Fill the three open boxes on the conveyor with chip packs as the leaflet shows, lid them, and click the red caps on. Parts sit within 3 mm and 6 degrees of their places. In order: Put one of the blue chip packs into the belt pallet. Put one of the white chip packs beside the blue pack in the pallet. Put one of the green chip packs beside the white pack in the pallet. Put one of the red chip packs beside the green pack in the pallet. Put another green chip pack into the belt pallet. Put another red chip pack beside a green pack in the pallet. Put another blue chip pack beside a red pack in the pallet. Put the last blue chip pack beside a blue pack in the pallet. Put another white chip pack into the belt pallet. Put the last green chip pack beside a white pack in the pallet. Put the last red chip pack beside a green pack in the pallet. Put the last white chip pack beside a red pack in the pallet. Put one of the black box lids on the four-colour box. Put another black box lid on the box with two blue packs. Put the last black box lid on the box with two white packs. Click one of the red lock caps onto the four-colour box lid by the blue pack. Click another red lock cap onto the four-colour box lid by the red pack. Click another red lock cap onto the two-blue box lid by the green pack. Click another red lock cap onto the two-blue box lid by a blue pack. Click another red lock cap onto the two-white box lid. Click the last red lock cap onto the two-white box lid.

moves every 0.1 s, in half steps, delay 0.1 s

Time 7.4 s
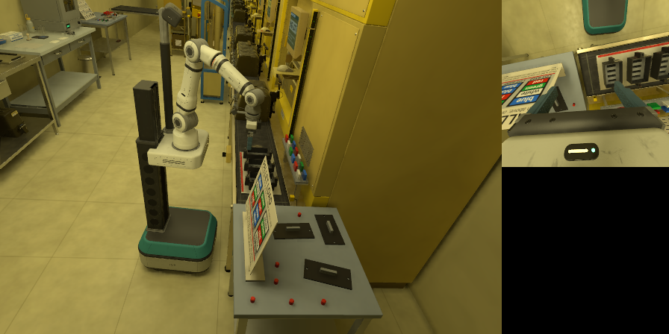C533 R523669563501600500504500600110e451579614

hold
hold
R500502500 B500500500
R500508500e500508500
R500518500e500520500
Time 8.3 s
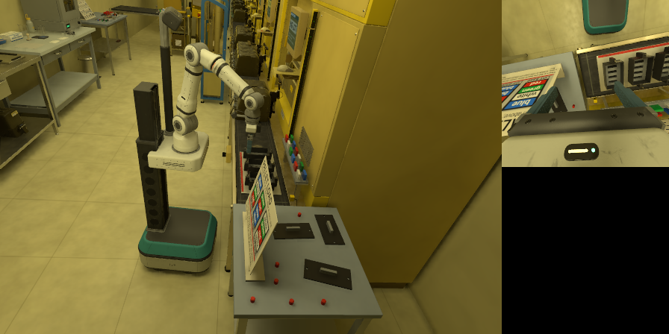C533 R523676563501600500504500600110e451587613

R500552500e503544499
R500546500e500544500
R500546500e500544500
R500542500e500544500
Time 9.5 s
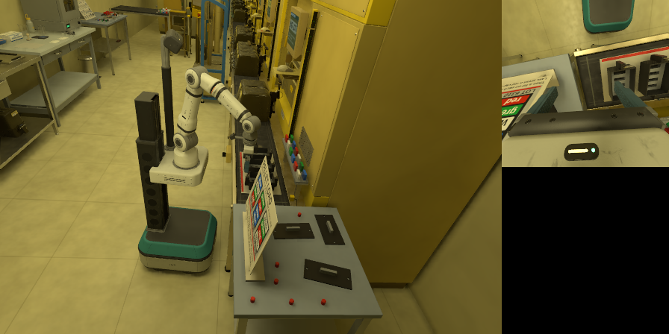C533 R523705563501600500504500600110e451615613

R500546500e500544500
R498544499e500544500
R498542499e499544502
R500540500e499544502
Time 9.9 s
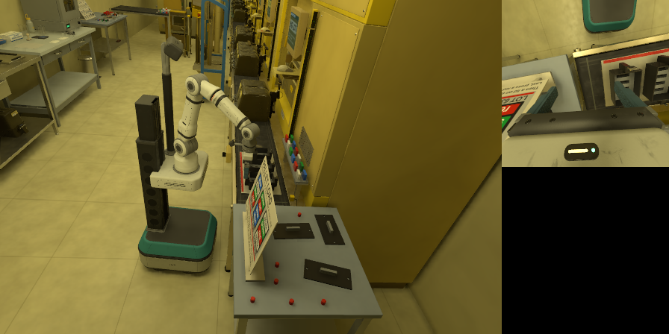C533 R523714563501600500504500600110e451624613

R500542500e500544500
R500544500e500544500
R500544500e500544500
R500540500e499544502
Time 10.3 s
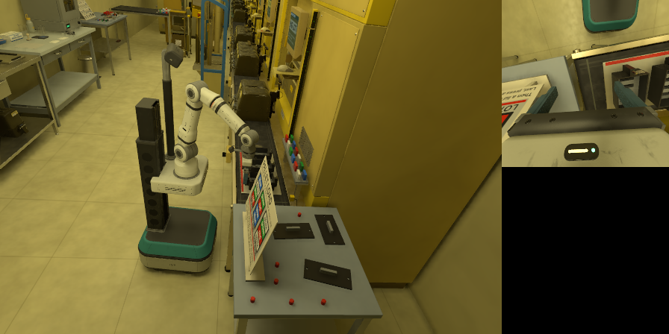C533 R523723563501600500504500600110e451633613

R500532500e497544503
R500522500e497534503
R500512500
hold
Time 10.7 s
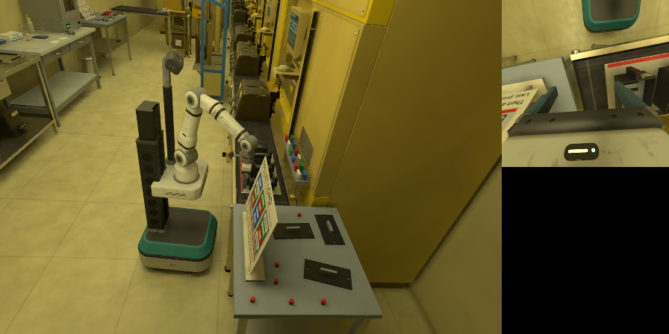C533 R523729563501600500504500600110e450640614

hold
hold
hold
R513494516501500498497
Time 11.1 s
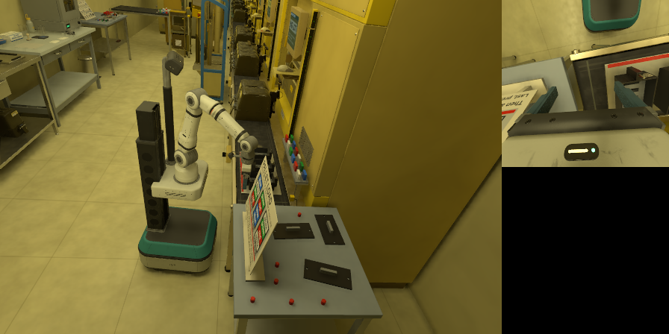C533 R523730563501600500504500600110e451639614

R530486533500498496491
R550478554499498491500
R563472570500498489487
R574468580499496487500
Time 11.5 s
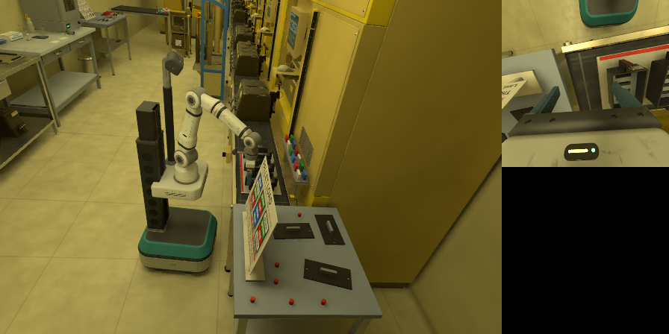C533 R532725573506600499503500600096e451639616

R577468583499496485494
R577468583501496486500
R577466583501496486493
R579466584501496486500
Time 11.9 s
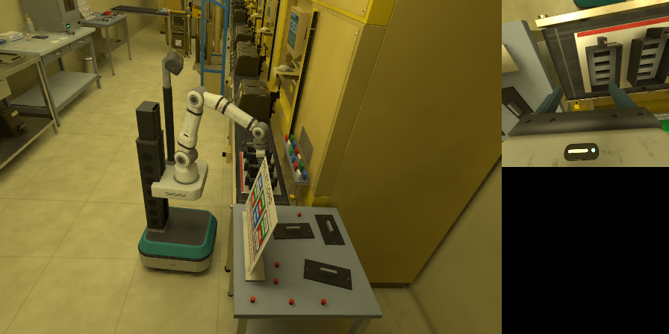C533 R548719591516599499500501600083e453639620

R577466583501496486494
R577466583501496486500
R577468583501496486494
R579466584501496486500
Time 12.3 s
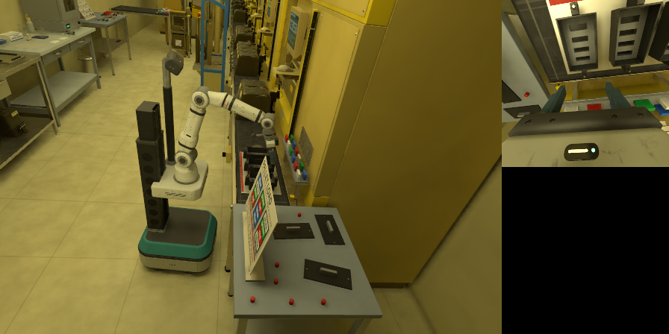C533 R563712608525597500497501600071e458640622

R580468582501496486494
R580472580501496486500
R581480574501496487500
R580498559502498490500
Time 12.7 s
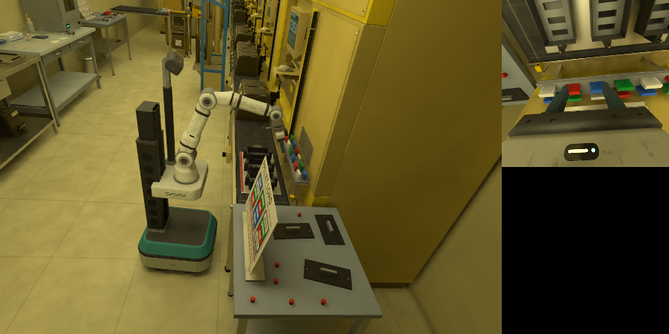C533 R580706625534594501494501600065e467643626

R578516541501498492500
R564524523
R543522510501500498503
R520512503
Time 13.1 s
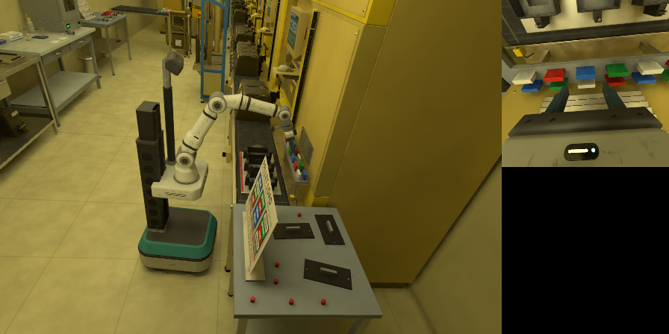C533 R592709631537593502494500600065e476647627

R506504500501500498500
R500500500501500498496
hold
hold
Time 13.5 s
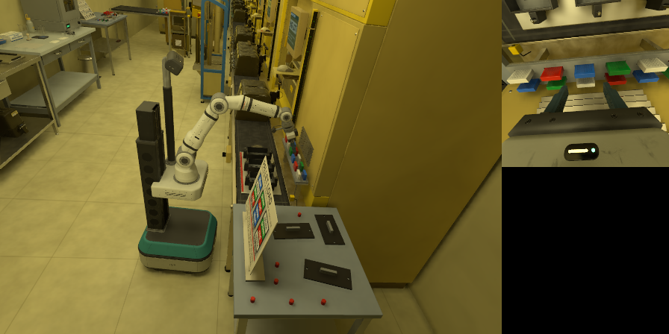C533 R594710631537593502494500600062e479648627

hold
hold
R504516500
R511536500
R517562500
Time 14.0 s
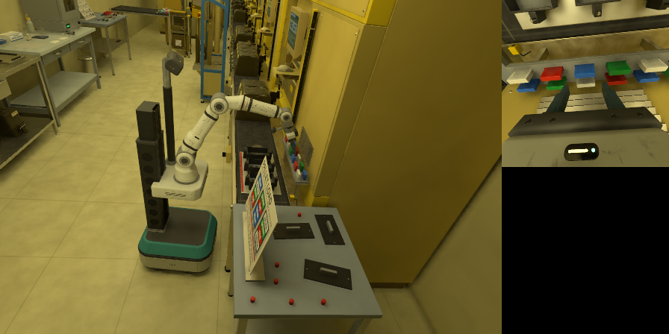C533 R594712631538593502494500600062e480649627

R519572501500498500500
R513562501
R504542500
R498520499
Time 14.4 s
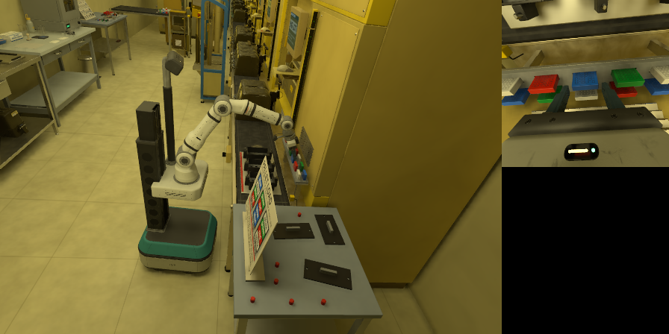C533 R598725631537593503493500600062e485652628

hold
hold
R500500500500500500480
hold
hold
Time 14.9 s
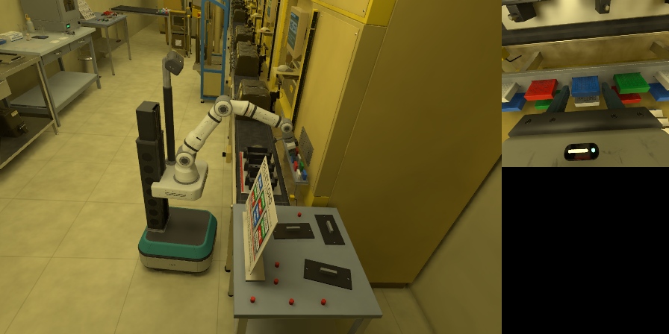C533 R597727631537593503493500600062e485652627

hold
hold
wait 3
R499484502500500500490
R497468503
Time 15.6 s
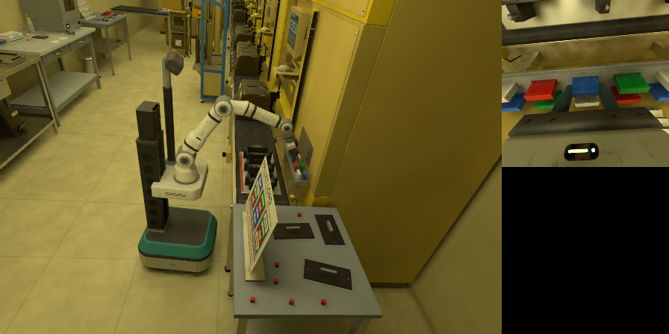C533 R597727631537593503493500600050e485652627

R489462511
R480470524
R462488543
R446504561
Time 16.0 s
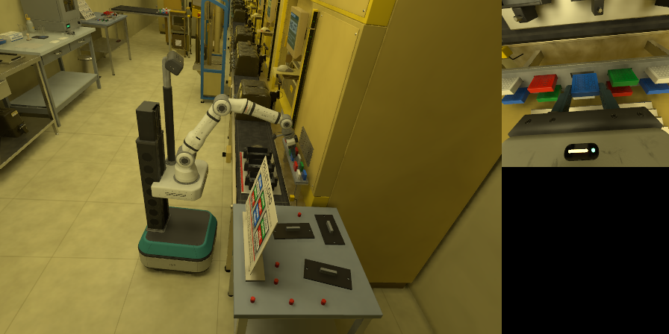C533 R595720635537593503493500600050e480649629

R435512574
R433514579
R431514578
R431514578
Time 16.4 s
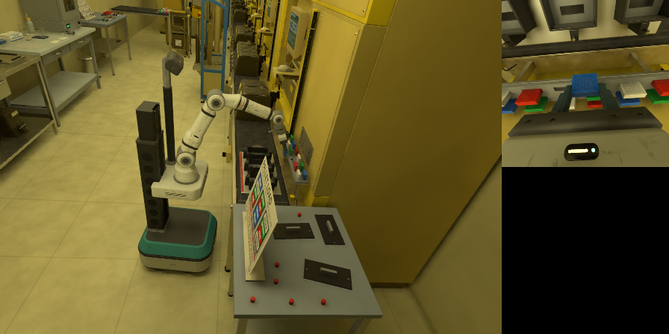C533 R581723650538593502493500600050e469644633

R431514578
R431514578
R433516579
R435520574
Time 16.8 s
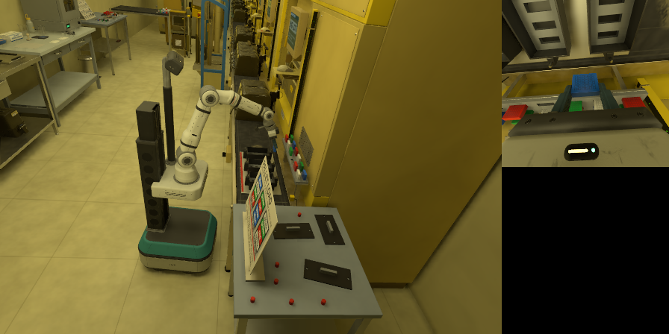C533 R567726666538593503493500600050e461641637

R449536560
R465552540
R481564521
R493566508500500500500
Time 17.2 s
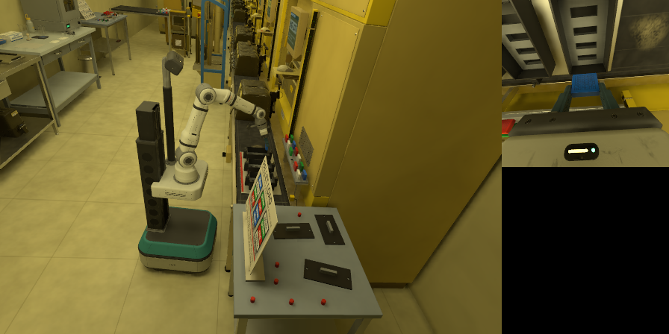C533 R558734677537593503493500600050e460641639

R497556501
R500540500
R498520499
hold
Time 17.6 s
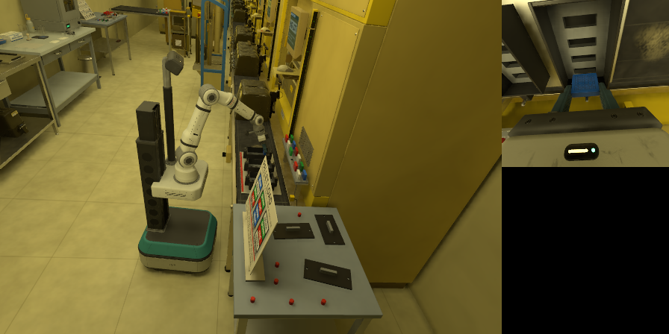C533 R557744677537593503493500600050e463643641

hold
hold
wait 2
R502502501
R502506501
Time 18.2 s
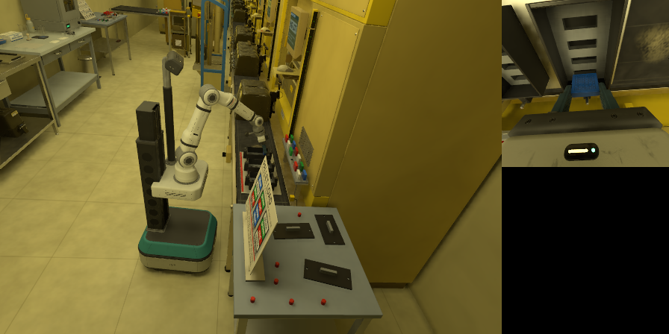C533 R557745677537593503493500600050e463643641

R504510501
R502512501
R502512501
R502510501
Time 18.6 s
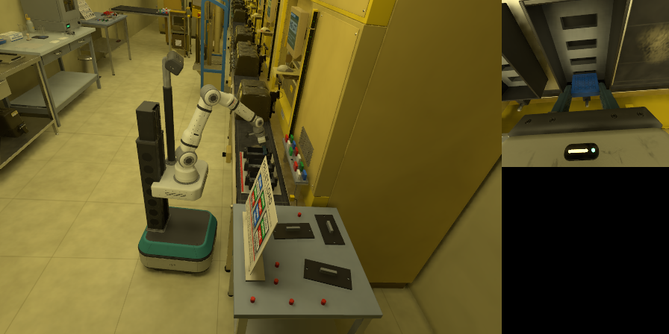C533 R558748678537593503493500600050e465643642

R503510499
R501512498
R500512500
R500512500
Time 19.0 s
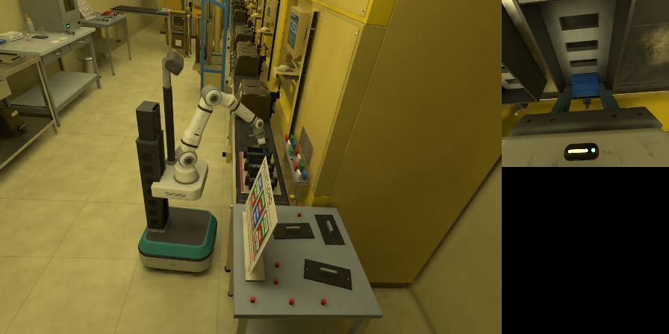C533 R558749677538593503493500600050e466644642

R500514500
R500510500
R500512500
R500510500
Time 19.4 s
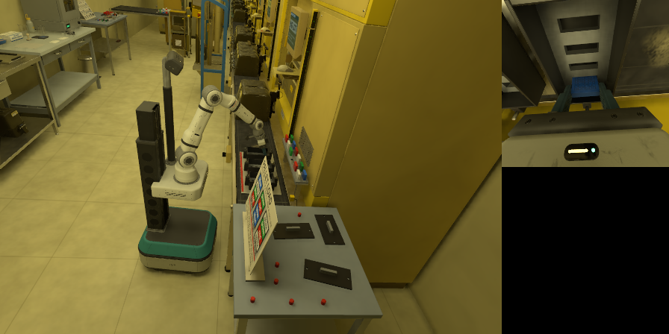C533 R558752678537593503493500600050e467645643

hold
hold
R500500500500500500514
R500500500500502500507
hold
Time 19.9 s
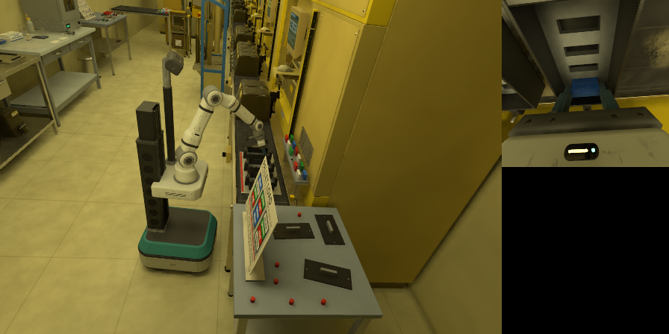C533 R558753677537593503494500600053e468645643

hold
hold
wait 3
R500482500
R500462500
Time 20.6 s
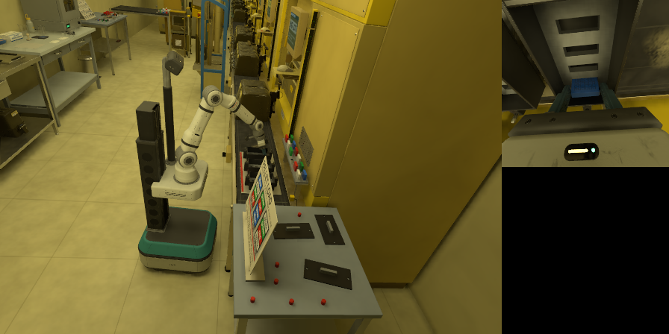C533 R558752678537593502494500600057e467645643

R500434500
R504416500500498500504
R520404499
R536406497
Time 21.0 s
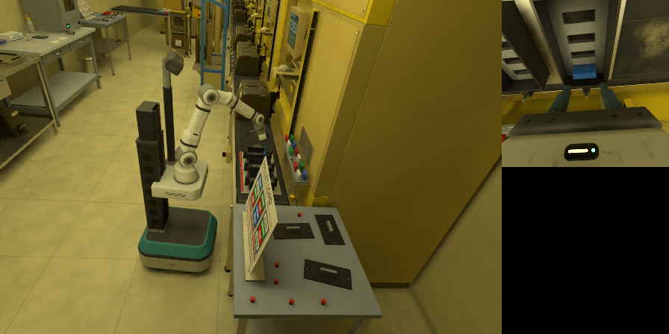C533 R559736677538593503493500600061e461642640

R560422495
R578438492
R594456491
R599466489
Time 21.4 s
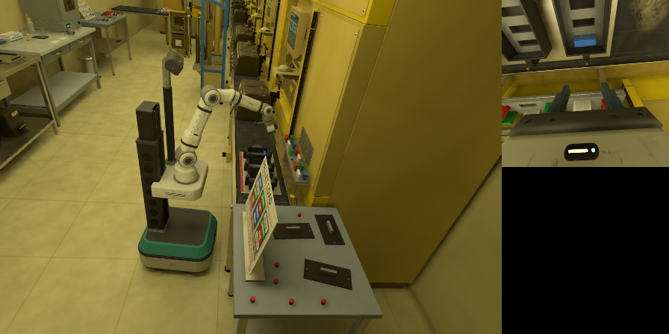C533 R574722676537593503493500600061e469645641

R596474490
R589478492
R567482494
R545488496
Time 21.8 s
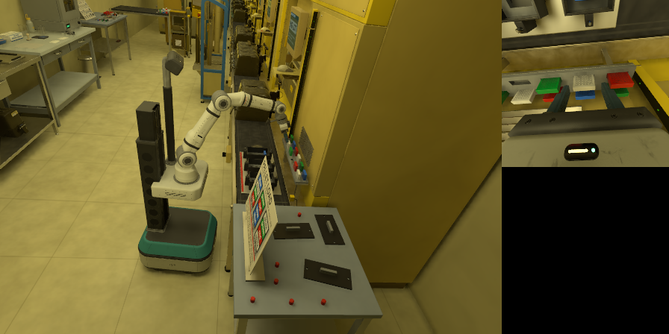C533 R592718674537593503493500600061e482652643

R520492497
hold
hold
hold
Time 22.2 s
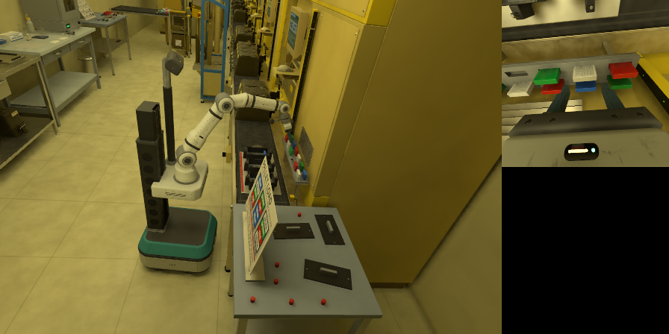C533 R594717674537593503493500600061e485653643

R500512500
R500524500
R500538500
R502542501
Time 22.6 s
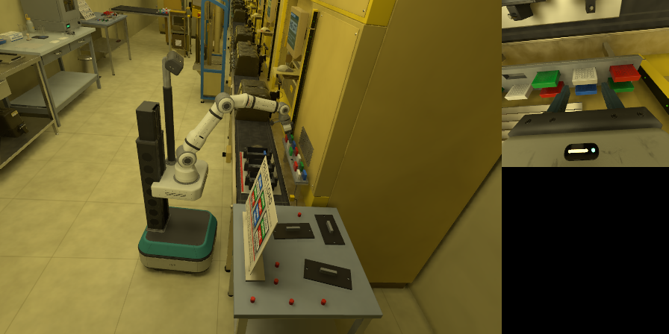C533 R595721674538593503493500600061e485654644

R500536500
R500524500
R500512500500502500500
hold
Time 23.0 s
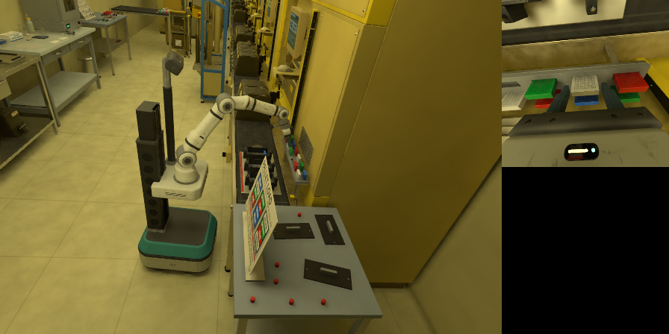C533 R595727674537593502494500600061e486654644

hold
R498498499500500500481
hold
R500500500
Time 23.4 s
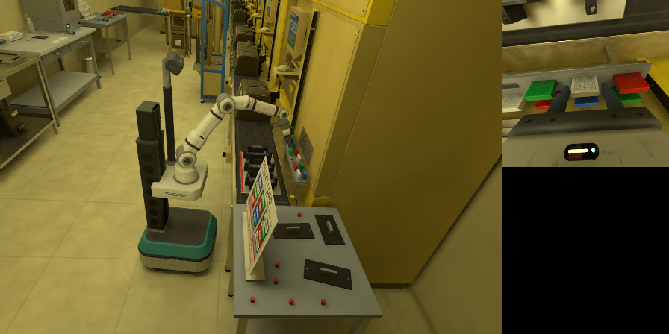C533 R595727674537593502494500600059e486654644

hold
hold
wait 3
R500484500
R497468501
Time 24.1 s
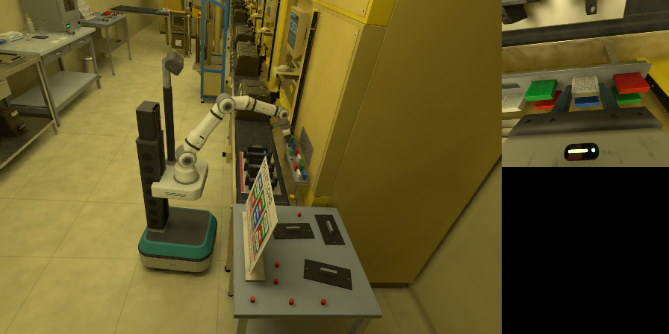C533 R595726674537593502494500600050e486654644

R485462501
R469472503
R445490504
R422508506
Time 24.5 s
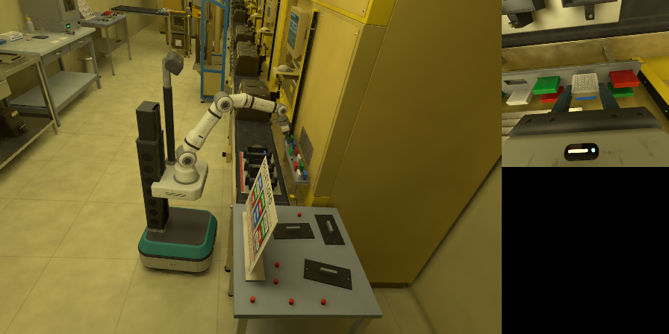C533 R591721674538593502494500600050e483652643

R405516506
R399518506
R396520507
R398520508
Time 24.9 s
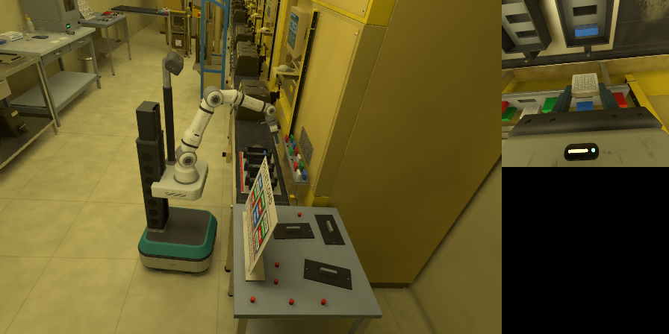C533 R569725676538593502494500600050e465643640

R405524508
R414532505
R438550504
R463562503
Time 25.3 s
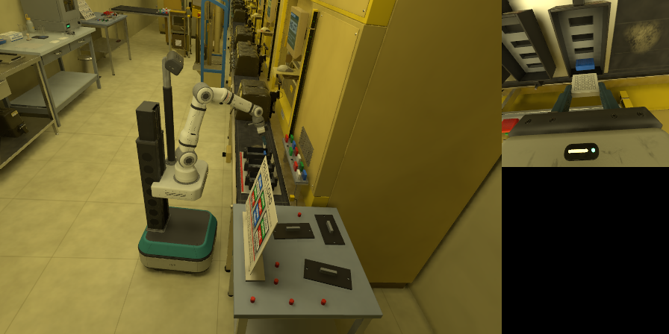C533 R552731677538593502494500600050e454640637

R484570502
R496566500500498500500
R500554500
R500540500
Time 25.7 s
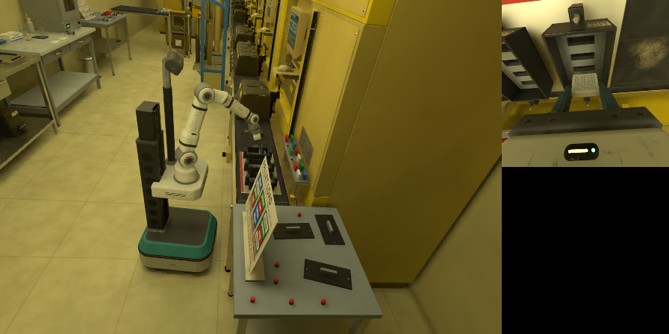C533 R550745677537593503493500600050e458641640

R500520500
hold
hold
hold
hold
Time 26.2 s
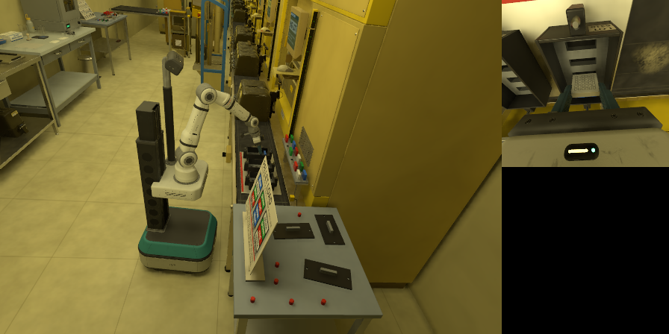C533 R550748677537593503493500600050e459641640

R500500500
R500504500500502500500
R499508497
R499512497
R500512500
R500512500
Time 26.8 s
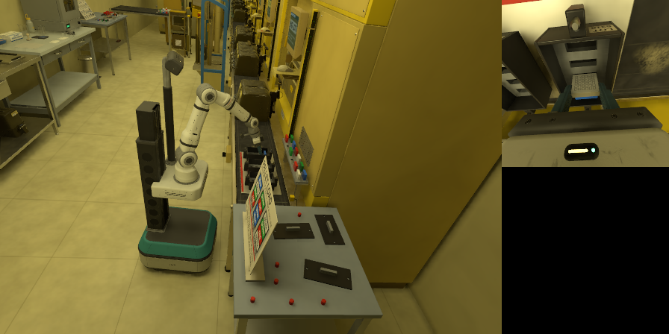C533 R550749677538593502494500600050e460642641

R500512500
R500512500
R500512500
R500510500
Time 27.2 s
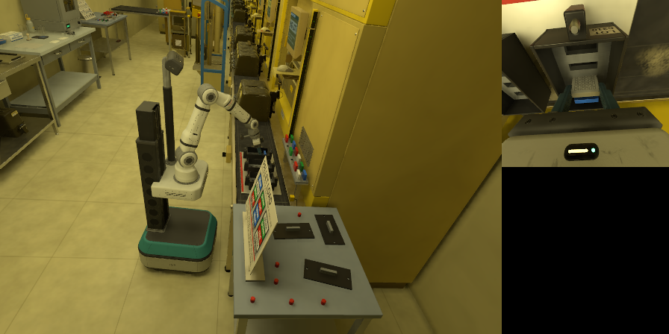C533 R550752677538593502494500600050e462642641

hold
hold
R498500499500500500514
R498500499500500500507
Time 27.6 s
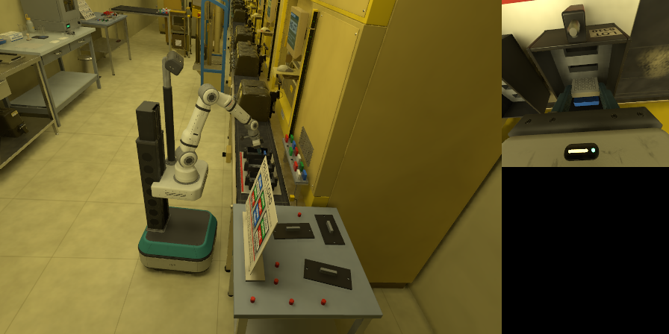C533 R550753677538593502494500600050e462642642

hold
hold
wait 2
R500482500
R502460501
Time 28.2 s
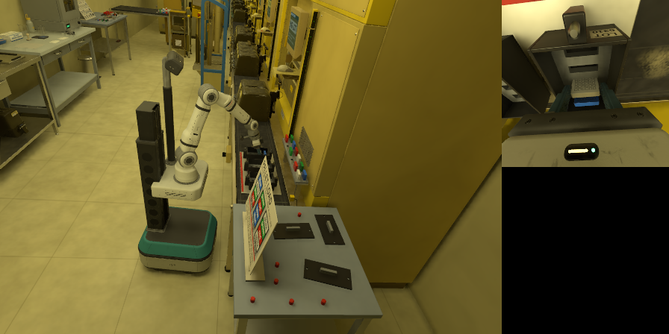C533 R550753677537593502494500600057e461642641

R503432499
R508414497
R525414486
R548426476500500500505
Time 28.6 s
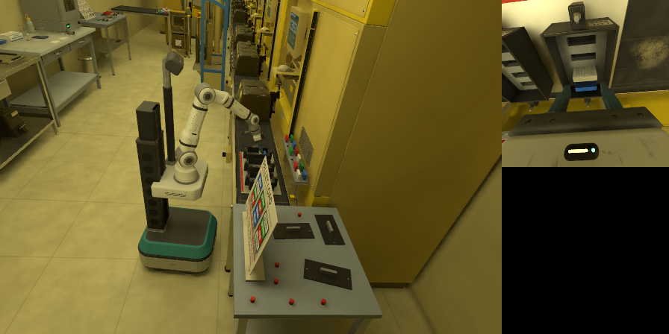C533 R551738677538593502494500600057e455640638

R569446465
R583458457
R592466452
R594468451
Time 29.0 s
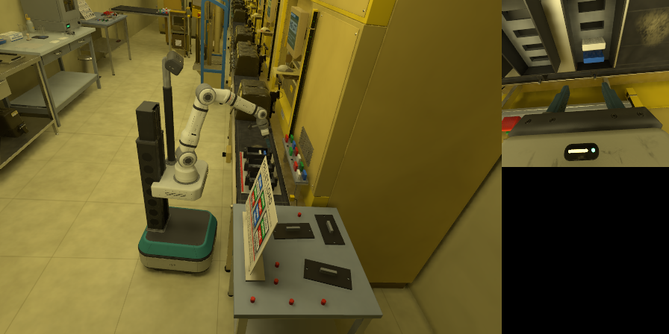C533 R565727669537593502494500600062e463642637

R592468452
R592468452
R589468453
R581470456500498500500
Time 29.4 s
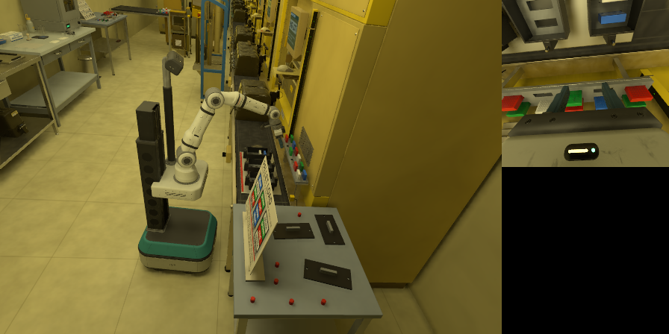C533 R585721659537593502494500600062e476647636

R560478467
R540486479
R519492490
hold
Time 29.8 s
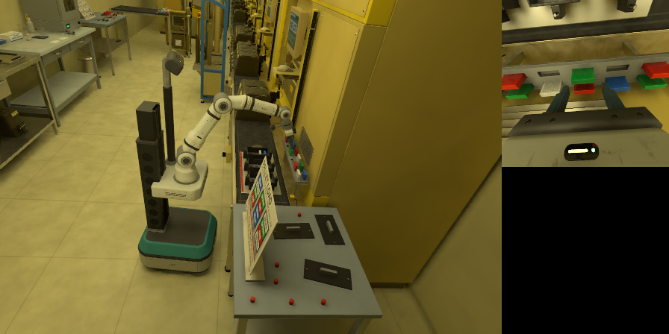C533 R596717653537593503493500600062e483651635

hold
hold
R500512500
R500526500
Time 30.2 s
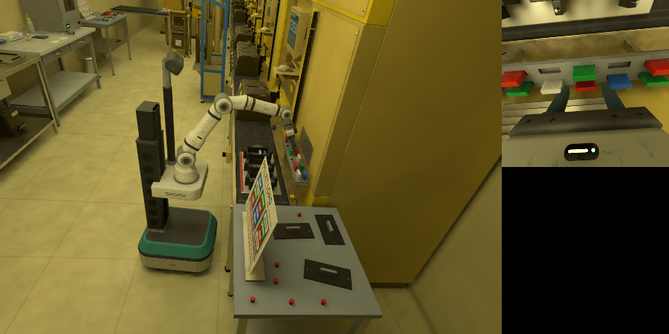C533 R596717653537593503493500600062e483651635

R500540500500502500500
R500544500
R500538500
R500526500499500497500
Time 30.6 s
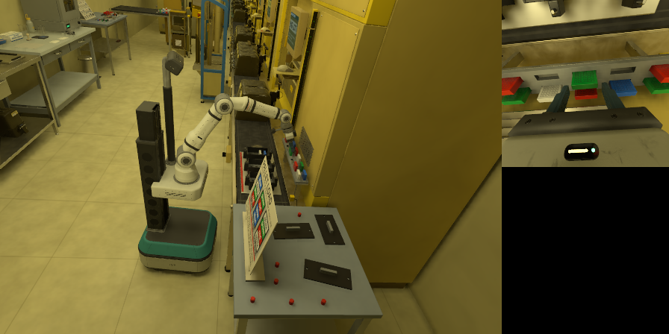C533 R596725653537593502494500600062e485652636

R500512500
hold
hold
R500500500500500500480
hold
